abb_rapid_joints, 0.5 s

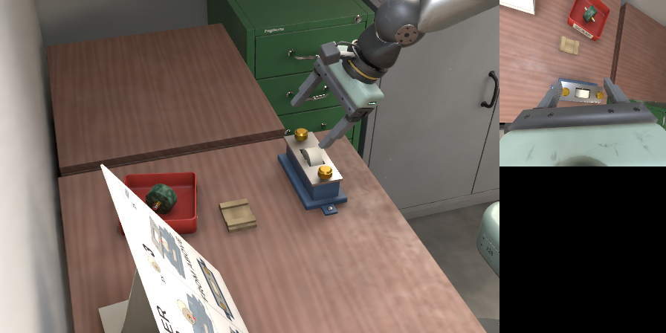R joints 21 -7 3 125 -9 31 149, 456 -156 170, 47 -24 -85, 23 -89 38, 80. Torso joints 362. Camera 807 679 774, -22 -76 -61, -96 28 0
MoveAbsJ [21.1,-6.9,2.8,124.8,-8.8,30.8,148.8], vmax, fine, tool0;
g_MoveTo 80.3;
Set_torso [362.1];

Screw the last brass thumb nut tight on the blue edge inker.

Stop;
